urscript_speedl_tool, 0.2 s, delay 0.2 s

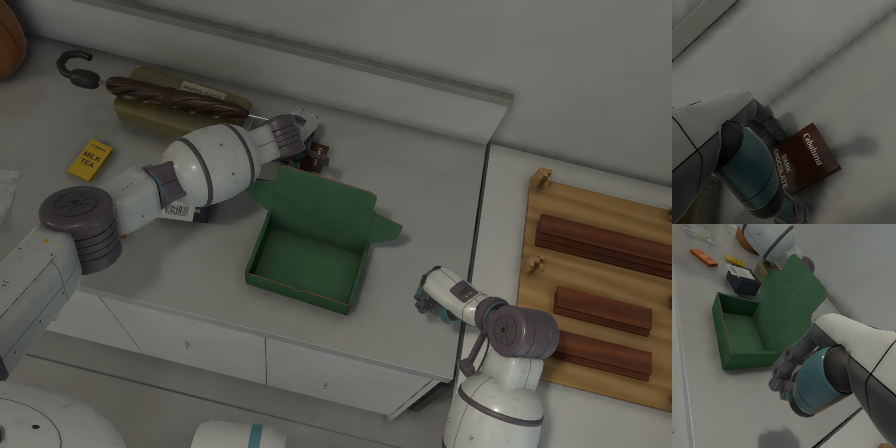R 288 1141 371, -7 99 11, -55 -13 82, 0, tips 19 59 148, 34 58 152, 5 63 154. L 35 1322 819, -3 100 2, -28 1 -96, 90, tips 21 0 153, 30 -111 155, 6 -110 154. Base. Camera 1342, 8 90 42, 100 -9 0

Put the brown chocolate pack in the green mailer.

speedl(in_tool([0.000, 0.000, 0.000, 0.00, 0.00, 0.00]), a=5) # right
rq_move(254) # right
set_thumb([-0.004, -0.018, 0.005]) # right
set_index([0.002, 0.011, 0.004]) # right
set_middle([0.000, 0.008, 0.003]) # right
speedl(in_tool([0.000, 0.000, 0.000, 0.00, 0.00, 0.00]), a=5) # left
rq_move(110) # left
set_thumb([0.000, -0.007, 0.002]) # left
set_index([0.000, 0.011, 0.000]) # left
set_middle([0.000, 0.015, 0.000]) # left
set_base([0.000, 0.000, 0.00])
